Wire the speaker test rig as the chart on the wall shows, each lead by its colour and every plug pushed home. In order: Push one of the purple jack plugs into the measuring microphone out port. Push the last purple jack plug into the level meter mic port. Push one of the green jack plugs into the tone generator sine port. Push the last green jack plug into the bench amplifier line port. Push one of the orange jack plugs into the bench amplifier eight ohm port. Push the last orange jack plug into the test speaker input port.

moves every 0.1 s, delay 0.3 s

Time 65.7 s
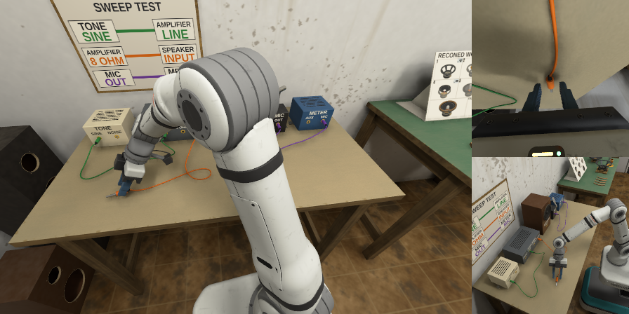C544 R409626343447581475541499409033e496528302

R500500500500500500466
hold
hold
hold
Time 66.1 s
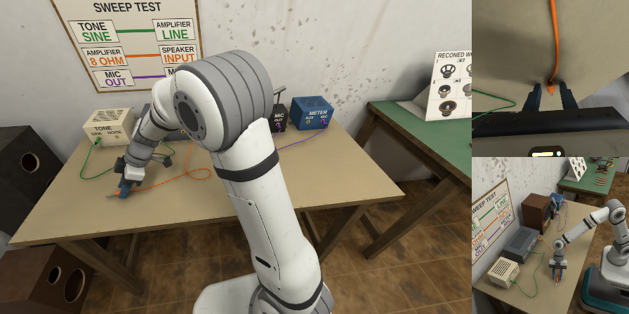C544 R408628343447581475541499409033e495529303

hold
hold
hold
hold
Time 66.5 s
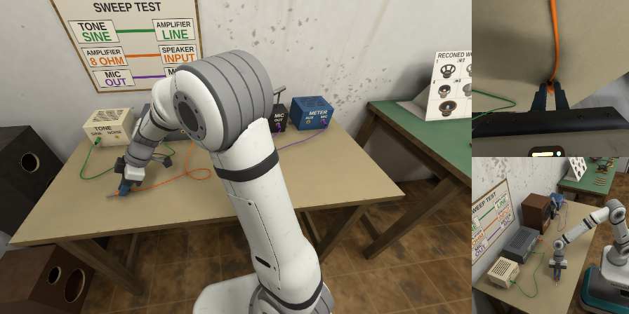C544 R408628343447581475541499409014e495529303

R503487502501502500500
R508473505501505500500
R522464512501511500500
R535465520500519500500
R547476526501525501500
R553489529502529500500
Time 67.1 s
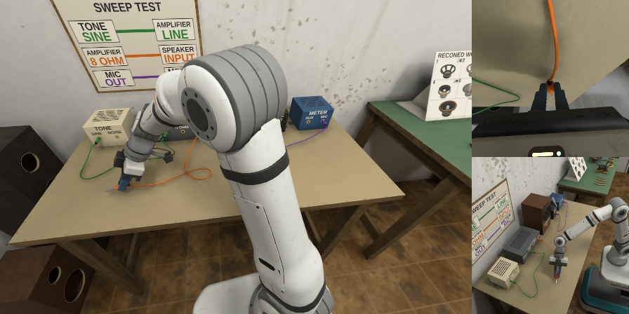C544 R411621345446581479536500407013e498527300

R556498531501532500500
R557501532501534500500
R556502531502535499500
R555502530502535498500
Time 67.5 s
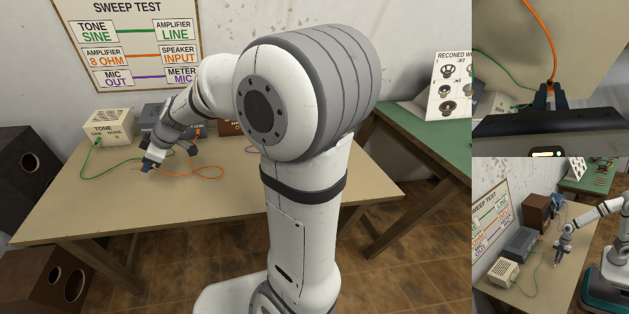C544 R431612356441581502499502400013e513520290

R556502530502535498500
R557503530502535498500
R556502529501534498500
R556502528501533498500
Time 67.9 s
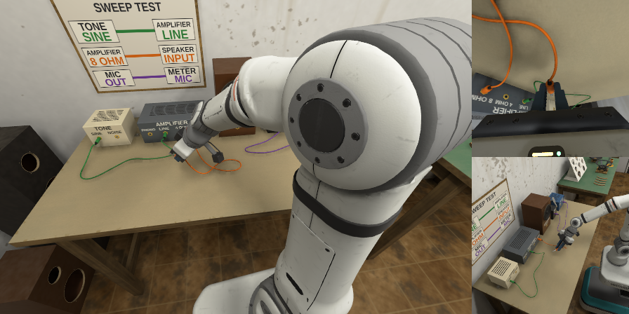C544 R455612369450581532450504414013e523518280

R559502529501532498500
R561502530501531498500
R556506536501528498500
R547510542501524498500
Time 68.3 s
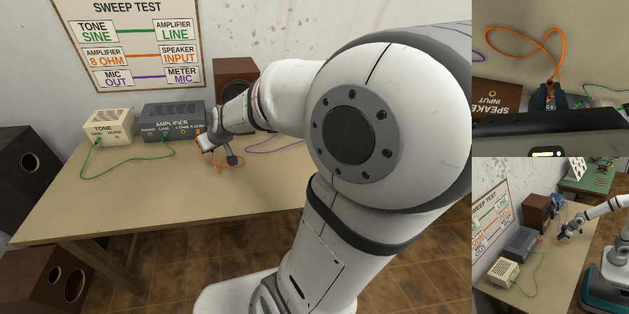C544 R479613381473581553415506447013e526518276

R529511540501516498500
R512510532501508499500
R502507518
R500504507
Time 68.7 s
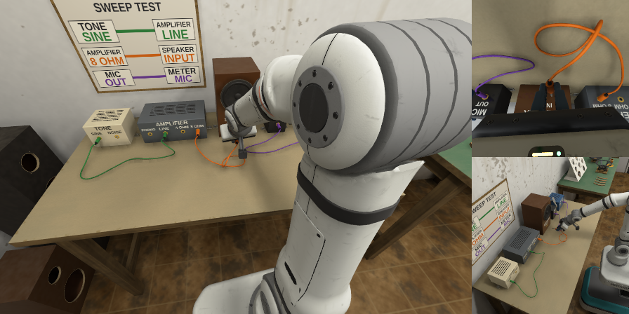C544 R500616397495580559402508482013e525518283

hold
hold
R500500505499501500500
R500500510
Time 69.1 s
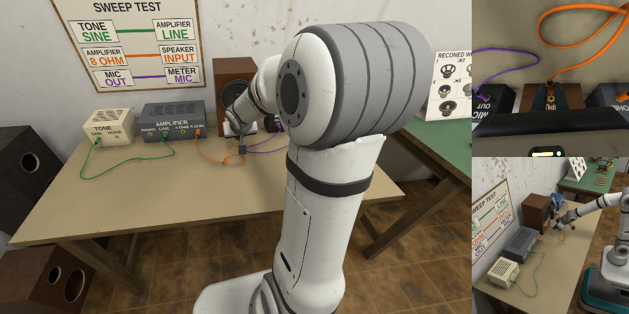C544 R502618403498580560401508486013e523520292

R500501512
R500500510
R499499508
R499499507
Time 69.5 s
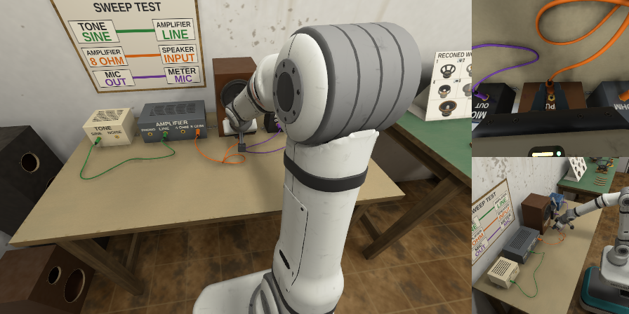C544 R502619406499581559401508487013e522520294

R499500507
R499500507
R498500510
R498500512
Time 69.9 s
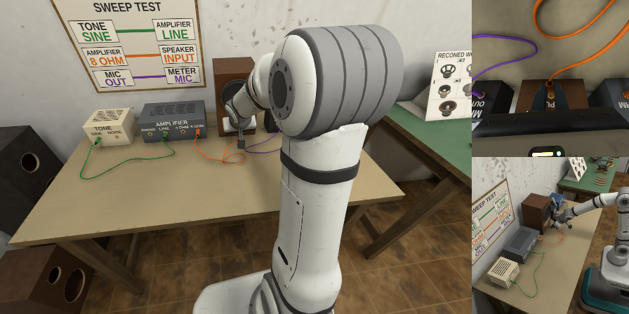C544 R502619410499581559401508487013e522521297

R498500512
R498500513
R498500513
R498500515
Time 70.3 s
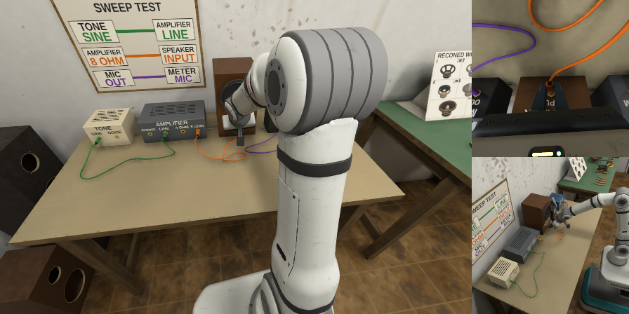C543 R501619414499581559401508487013e521522301

R498500513
R498500510
hold
hold
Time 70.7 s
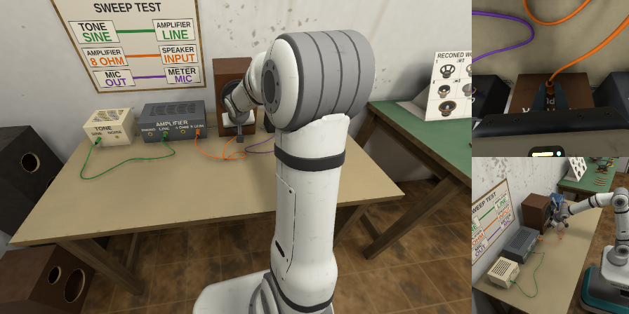C543 R501619417499581558401508487014e520523304

R499499504
R499500500
R500499499
R500499499
hold
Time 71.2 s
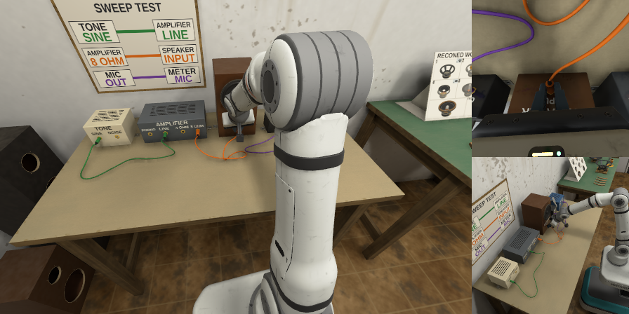C543 R501619417499581558401509487013e520523304

hold
R500499499500500500516
hold
hold
hold
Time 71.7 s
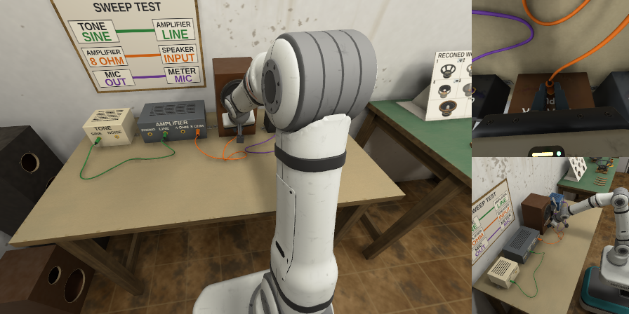C544 R501619416499581559401508487013e520523303

hold
hold
R500496495
R501488487
R502477476501500500521
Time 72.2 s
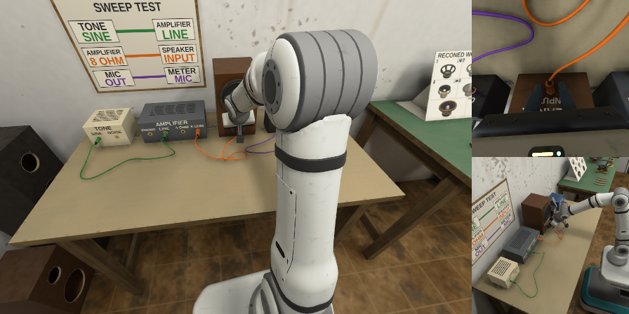C544 R501618416499581559401508487029e520523303

R504467466
R506462461
R506461461
R505467467499499500500
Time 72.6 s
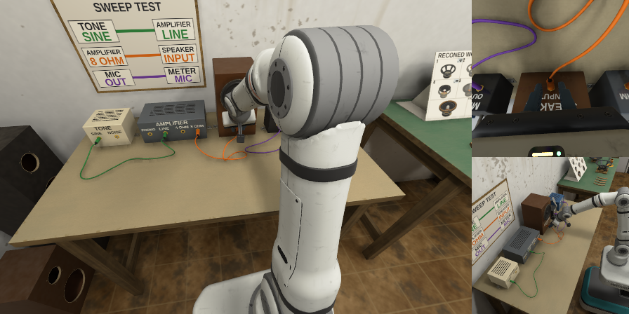C544 R501613411499580559401508487029e522521296

R504475475
R502485485
hold
R500499499
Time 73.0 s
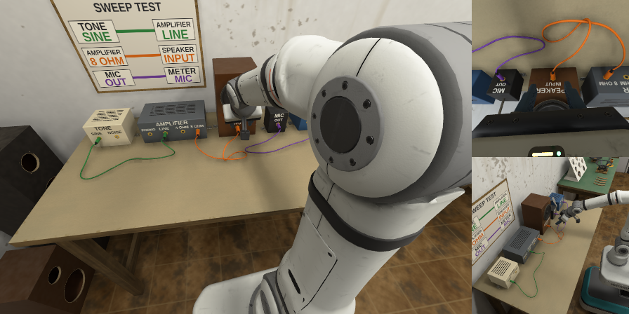C543 R504597395499580560401508486050e527517275

hold
hold
hold
hold
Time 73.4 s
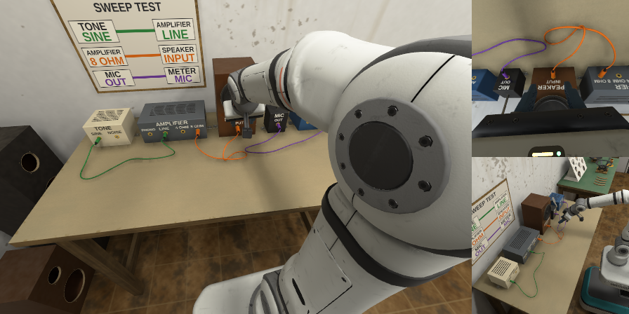C544 R504594391499580559401508486050e528517270

hold
hold
hold
hold
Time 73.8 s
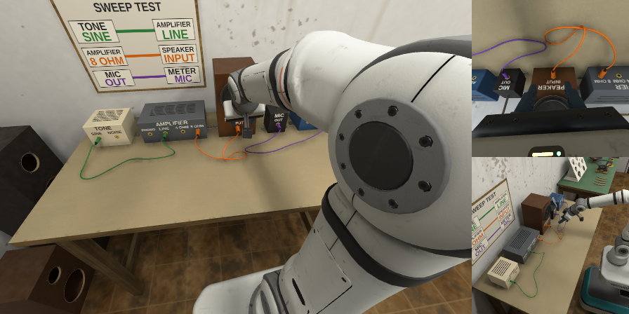C544 R504594391499581559401508486050e528517270

hold
hold
hold
hold
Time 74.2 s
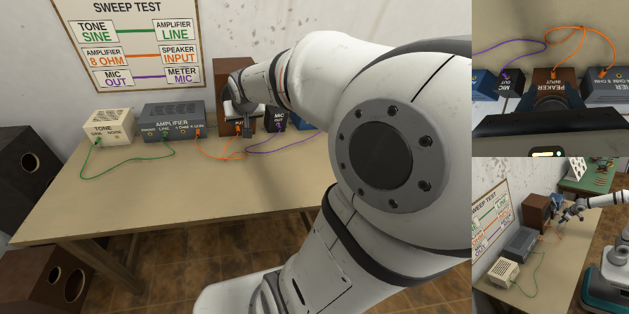C544 R504594391499581559401508486050e528517270

done
